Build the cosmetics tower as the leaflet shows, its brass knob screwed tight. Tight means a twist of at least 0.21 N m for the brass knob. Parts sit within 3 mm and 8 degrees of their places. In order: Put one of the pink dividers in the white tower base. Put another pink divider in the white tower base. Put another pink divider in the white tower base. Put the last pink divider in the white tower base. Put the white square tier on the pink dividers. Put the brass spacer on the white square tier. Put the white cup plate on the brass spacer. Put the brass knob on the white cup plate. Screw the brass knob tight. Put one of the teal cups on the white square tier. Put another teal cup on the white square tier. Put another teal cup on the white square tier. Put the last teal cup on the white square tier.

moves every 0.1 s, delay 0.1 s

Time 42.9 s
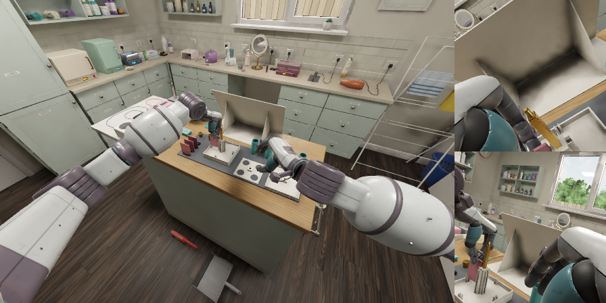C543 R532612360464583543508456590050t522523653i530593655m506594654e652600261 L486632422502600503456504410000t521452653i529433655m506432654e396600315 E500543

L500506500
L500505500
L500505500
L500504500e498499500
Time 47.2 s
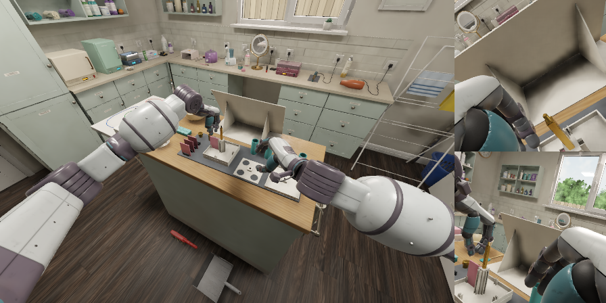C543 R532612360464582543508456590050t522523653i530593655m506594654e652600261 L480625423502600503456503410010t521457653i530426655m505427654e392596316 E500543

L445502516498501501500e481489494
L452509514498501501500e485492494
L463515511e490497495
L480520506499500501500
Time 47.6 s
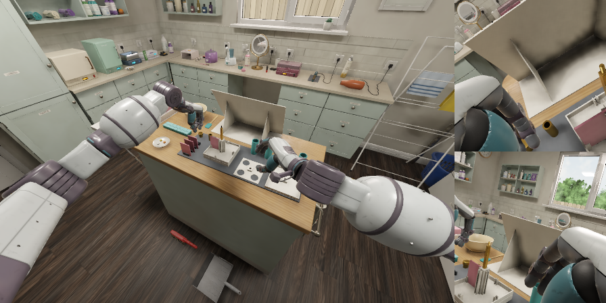C543 R532612360464583543508456590050t522523653i530593655m506594654e653600261 L459627429500600499455499411010t521457653i530426655m505427654e386592313 E500543

L493519502
L500512500
L500505499500500500500
hold
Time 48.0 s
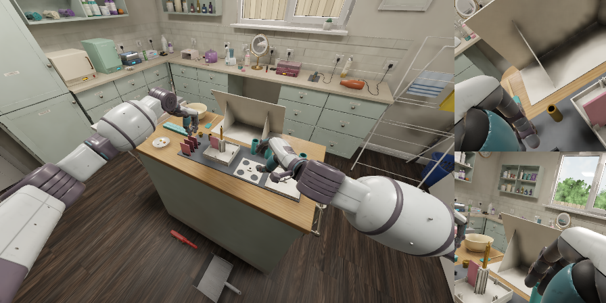C543 R532612360464583543508456590050t522523653i530593655m506594654e652600261 L454634430499600498455498411010t521457653i530426655m505427654e385594312 E500543

hold
L500501500
L500504500500502500500
L500508500500503500500
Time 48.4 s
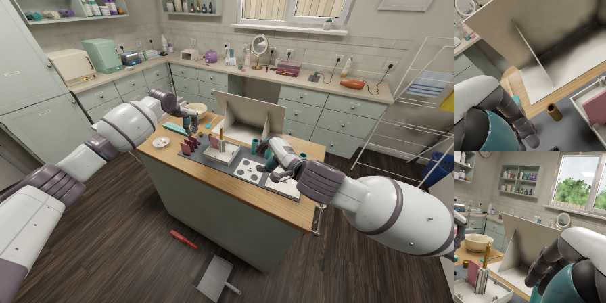C543 R532612360464583543508456590050t522523653i530593655m506594654e653600261 L454634430500600498455498411010t521457653i530426655m505427654e385594312 E500543

L499512500
L500514500500501500500
L500514500
L500512500
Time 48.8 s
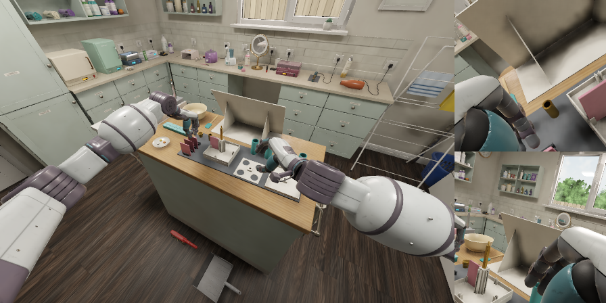C543 R532612360464583543508456590050t522523653i530593655m506594654e652600261 L454638430500600498452498412010t521457653i530426655m505427654e385596311 E500543

L500507500
hold
hold
hold
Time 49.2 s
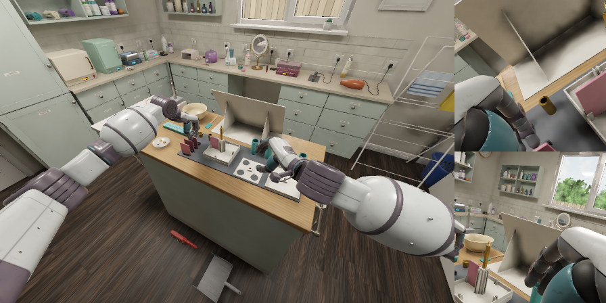C543 R532612360464583543508456590050t522523653i530593655m506594654e652600261 L454641430500600498452498412010t521457653i530426655m505427654e385597311 E500543

Lt500497500i500504499m500503500
Lt500496500i500506499m500504500
Lt500496500i500505500m500504500
Lt500496500i500504500m500505500
Lt500501500i500499500m500505500
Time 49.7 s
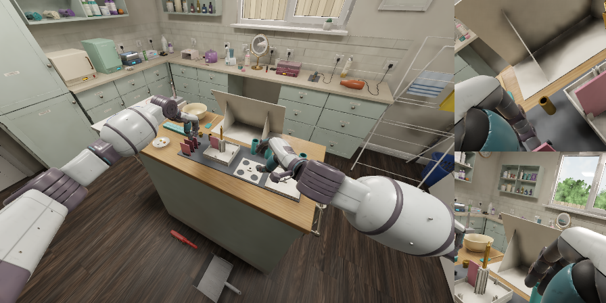C543 R532612360464583543508456590050t522523653i530593655m506594654e652600261 L454641430500600498452498412003t522454653i530431655m505431654e385597311 E500543

Lt500499500i500501500m501500500
Lt500495498i500503499m500499499
Lt501489497i500507498m500500499
Lt501488496i500508497m500503498
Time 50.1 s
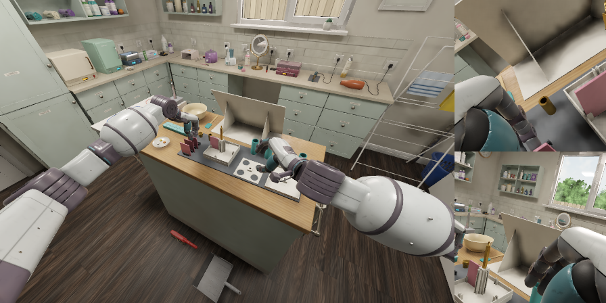C543 R532612360464583543508456590050t522523653i530593655m506594654e652600261 L454641430500600498452498412001t522453653i530432655m506431654e385597311 E500543

hold
L500496500
L500488500
L500479500
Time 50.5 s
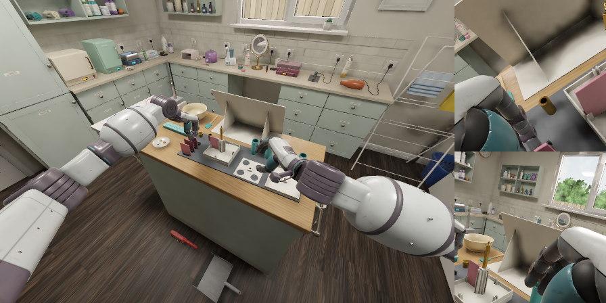C543 R532612360464583543508456590050t522523653i530593655m506594654e652600261 L454640430500600498452498412000t522452653i530433654m506432654e385597311 E500543

L500474500
L504468498
L512460496
L522456493e502483510
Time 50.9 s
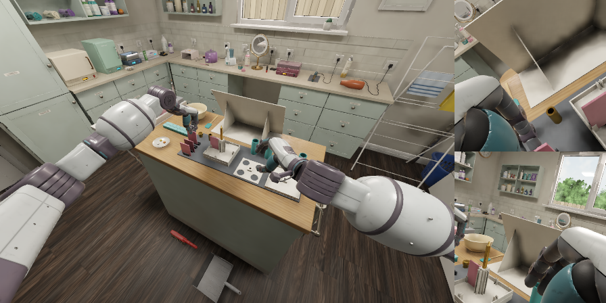C543 R532612360464583543508456590050t522523653i530593655m506594654e653600261 L455629430500600498452499412000t522452653i530433654m506432654e385593312 E500543

L532458489e505484511
L537461487500499500500
L540463486
L540463486
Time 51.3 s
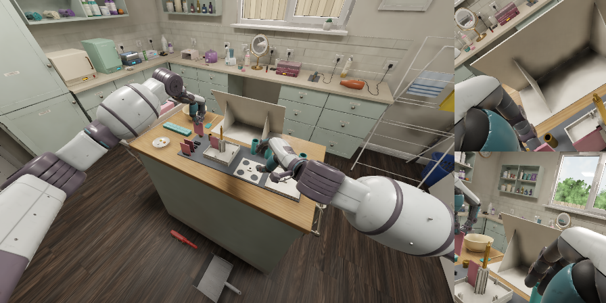C543 R532612360464583543508456590050t522523653i530593655m506594654e652600261 L467612425500600499453499412000t522452653i530433654m506432654e386588316 E500543

L540462486500500500500
L540462486500499500500
L540462486
L541465486500499500500
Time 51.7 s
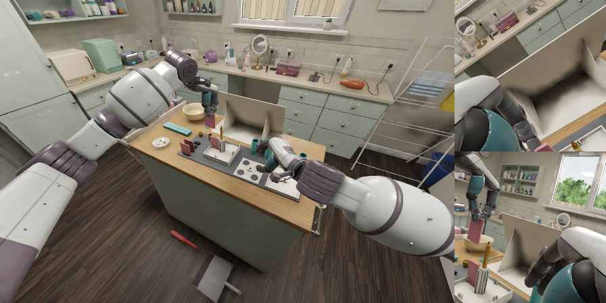C543 R532612360464583543508456590050t522523653i530593655m506594654e652600261 L483597420500600499454499411000t522452653i530433654m506432654e393583322 E500543

L543467485e522484516
L543482485e522490513
L539504486500500500500e519502508
L528529490500499500500e512516500
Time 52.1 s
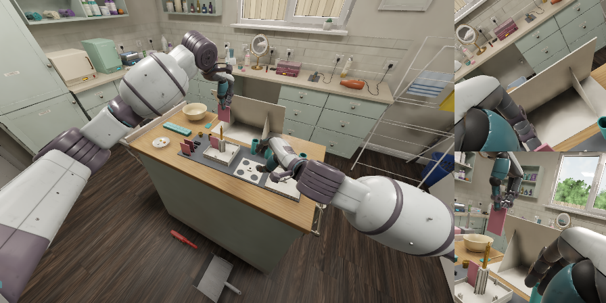C543 R532612360464583543508456590050t522523653i530593655m506594654e652600261 L500587414500600500454499411000t522452653i530433654m506432654e402577329 E500543

L514545495
L502548500
L498547500
L499538500
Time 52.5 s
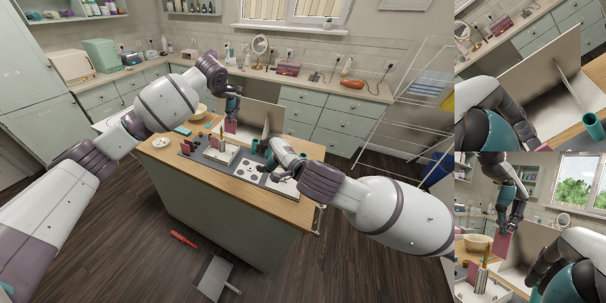C543 R532612360464583543508456590050t522523653i530593655m506594654e652600261 L505604412499600499455499411000t522452653i530433654m506432654e405585327 E500543

L500526500
L501516500
hold
L500502500
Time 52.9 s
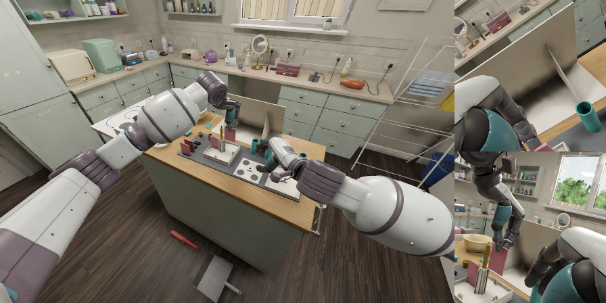C543 R532612360464583543508456590050t522523653i530593655m506594654e652600261 L505614412500600499455499411000t522452653i530433654m506432654e405591324 E500543

hold
hold
L498502500501499499500
L496504501502498498500
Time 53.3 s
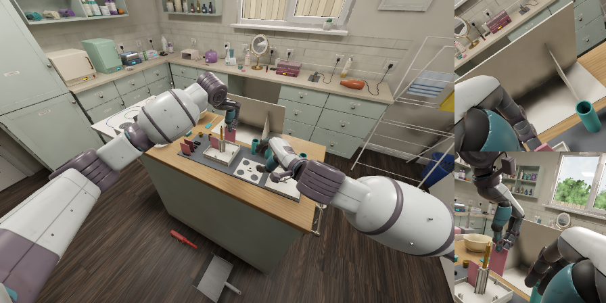C543 R532612360464583543508456590050t522523653i530593655m506594654e653600261 L505614412500600500455500411000t522452653i530433654m506432654e405592324 E500543

L496509501
L497513501501499499500
L499520500
L499526501e497509494
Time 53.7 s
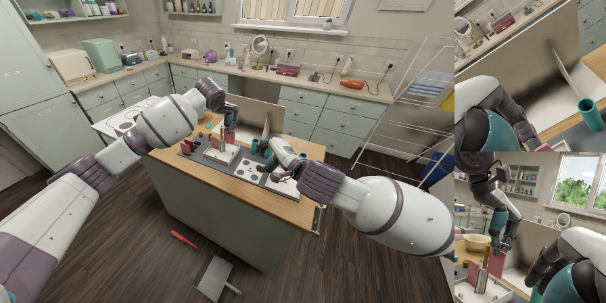C543 R532612360464583543508456590050t522523653i530593655m506594654e653600261 L504618412502600502457502410000t522452653i530433654m506432654e403594322 E500543

L499529501
L498528501
L499522500
L499513500
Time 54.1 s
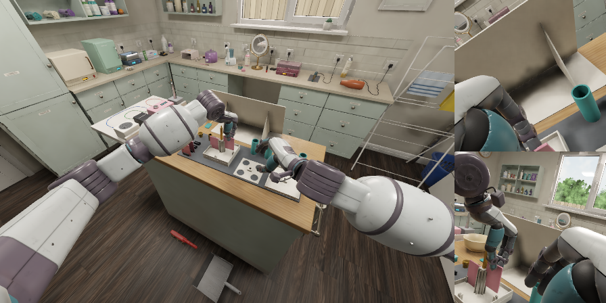C543 R532612360464583543508456590050t522523653i530593655m506594654e652600261 L503629412502600501457502410000t522452653i530433654m506432654e402598320 E500543

L499506500501500500500
hold
hold
hold
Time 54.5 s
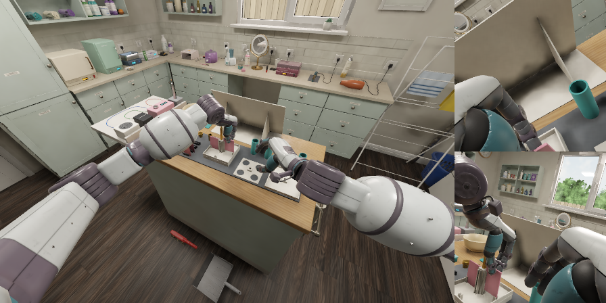C543 R532612360464583543508456590050t522523653i530593655m506594654e652600261 L503632412502600502457503410000t522452653i530433654m506432654e402600319 E500543

L500501501500501500500
L500502501
L500503500500501501500
L499504500
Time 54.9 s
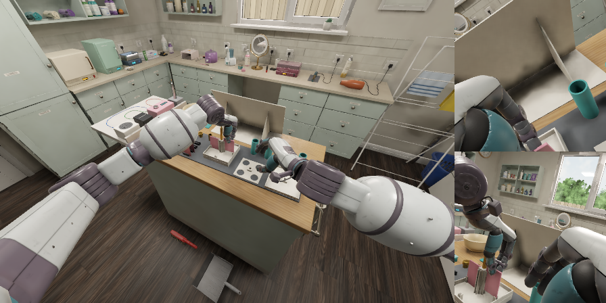C543 R532612360464583543508456590050t522523653i530593655m506594654e652600261 L503632413502600502456503410000t522452653i530433654m506432654e402600319 E500543

L499505501
L500506501
L500506500
L499506500
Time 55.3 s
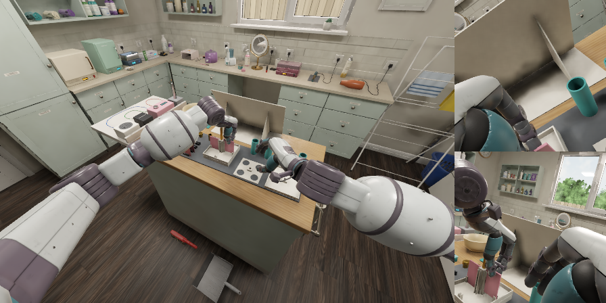C543 R532612360464583543508456590050t522523653i530593655m506594654e652600261 L503634413501600502456503410000t522452653i530433654m506432654e402601319 E500543

L499505500
L500505501
L500506500
L500506500
